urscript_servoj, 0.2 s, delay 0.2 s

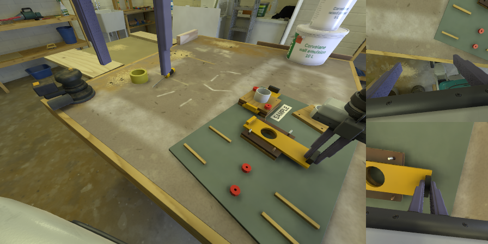R joints 119 42 -124 93 -69 76 74, 499 -255 934, 0 0 -100, -53 -85 -1, 13. L joints 154 37 -122 93 -42 101 -134, 385 215 1190, 0 0 -100, 0 -100 0, 128. Torso joints 327. Base. Camera 148 27 1301, 68 24 -69, 33 -94 0
servoj([2.0711, 0.7379, -2.1622, 1.6209, -1.2094, 1.3230, 1.2926]) # right
rq_move(229) # right
servoj([2.6887, 0.6513, -2.1334, 1.6291, -0.7374, 1.7570, -2.3387]) # left
rq_move(0) # left
set_torso([0.327])
set_base([0.000, 0.000, 0.0000])

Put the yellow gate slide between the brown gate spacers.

servoj([2.0597, 0.7414, -2.1665, 1.6257, -1.2192, 1.3111, 1.2947]) # right
rq_move(255) # right
servoj([2.6893, 0.6520, -2.1334, 1.6299, -0.7374, 1.7571, -2.3385]) # left
set_base([0.000, 0.000, 0.0002])
